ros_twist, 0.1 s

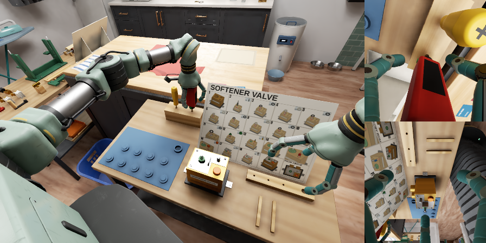R 516 -175 238, -9 27 -96, -97 20 14, 109, tips 0 -63 147, 55 32 147, -54 31 146. L 650 278 146, 1 1 -100, 31 95 1, 73, tips 0 45 147, 38 -23 147, -39 -22 146. Base. Camera 178 -125 651, 49 49 -72, 64 -76 -8

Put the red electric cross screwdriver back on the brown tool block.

right_twist: {linear: {x: 0.000, y: 0.000, z: 0.000}, angular: {x: 0.00, y: 0.00, z: 0.00}}
right_gripper: {position: 0.109}
right_thumb: {thumb_x: 0.000, thumb_y: 0.000, thumb_z: 0.000}
right_index: {index_x: 0.000, index_y: 0.000, index_z: 0.000}
right_middle: {middle_x: 0.000, middle_y: 0.000, middle_z: 0.000}
left_twist: {linear: {x: -0.002, y: 0.001, z: 0.165}, angular: {x: 0.00, y: 0.00, z: 0.00}}
left_gripper: {position: 0.074}
left_thumb: {thumb_x: 0.000, thumb_y: 0.000, thumb_z: 0.000}
left_index: {index_x: 0.000, index_y: 0.000, index_z: 0.000}
left_middle: {middle_x: 0.000, middle_y: 0.000, middle_z: 0.000}
cmd_vel: {linear: {x: 0.000, y: 0.000}, angular: {z: 0.00}}
